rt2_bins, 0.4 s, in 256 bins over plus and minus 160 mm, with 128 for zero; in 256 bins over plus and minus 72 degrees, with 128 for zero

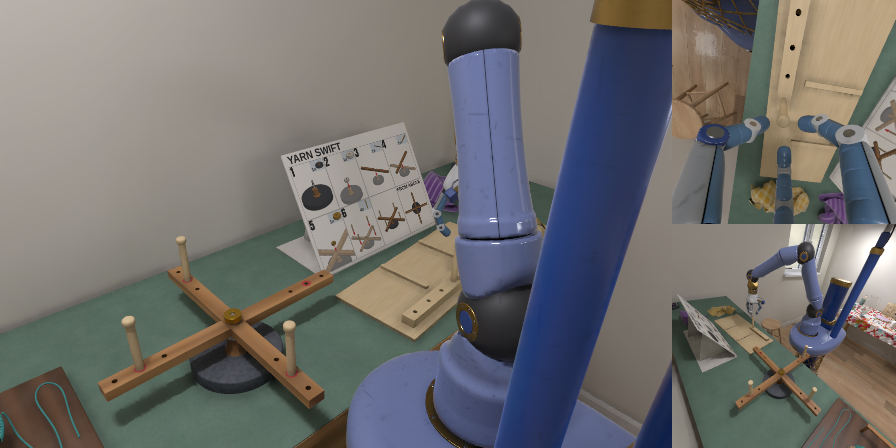R 344 -317 976, 0 0 -100, 97 -24 0, 38, tips 0 -27 146, 23 13 146, -24 14 147. Base. Camera -168 472 1471, 67 -58 -47, -65 -76 1

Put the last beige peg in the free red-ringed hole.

0 126 129 118 128 128 128 187 128 128 128 128 128 128 128 128 128 128 128 128
